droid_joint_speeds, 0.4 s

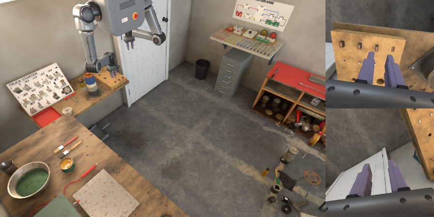R joints -30 8 -8 126 32 -95 -1, 250 -264 276, 0 0 -100, 34 94 0, 35. L joints -9 13 -54 90 -2 -75 53, 201 20 121, 0 0 -100, 7 100 0, 24. Torso joints 728. Base. Camera -1151 902 1266, 45 -54 -72, -76 -65 1

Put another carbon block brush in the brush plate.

[0.00, 0.00, 0.00, 0.00, 0.00, 0.00, 0.00, 0.63, 0.09, -0.12, -0.09, -0.40, 0.10, 0.24, 0.04, 0.75, 0.000, 0.000, 0.000, 0.000]
